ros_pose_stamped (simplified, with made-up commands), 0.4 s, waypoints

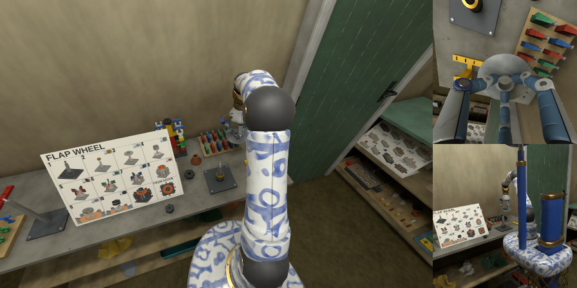R 547 -140 161, 2 0 -100, 98 -21 2, 26, tips 0 -21 145, 19 11 146, -17 10 145. Base. Camera 17 127 688, 67 -21 -72, -30 -96 0
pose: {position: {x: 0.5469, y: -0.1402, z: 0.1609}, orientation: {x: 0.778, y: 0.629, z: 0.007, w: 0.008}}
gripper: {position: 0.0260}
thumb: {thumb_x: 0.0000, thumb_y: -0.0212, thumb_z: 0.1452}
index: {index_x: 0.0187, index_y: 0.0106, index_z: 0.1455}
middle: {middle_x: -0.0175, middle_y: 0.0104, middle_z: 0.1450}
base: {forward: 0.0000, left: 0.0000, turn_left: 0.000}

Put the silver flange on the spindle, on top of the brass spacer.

pose: {position: {x: 0.4979, y: -0.0144, z: 0.1801}, orientation: {x: 0.778, y: 0.629, z: 0.006, w: 0.003}}
gripper: {position: 0.0111}
thumb: {thumb_x: 0.0000, thumb_y: 0.0038, thumb_z: 0.1313}
index: {index_x: -0.0136, index_y: -0.0087, index_z: 0.1216}
middle: {middle_x: 0.0126, middle_y: -0.0076, middle_z: 0.1230}
base: {forward: 0.0002, left: -0.0002, turn_left: 0.000}
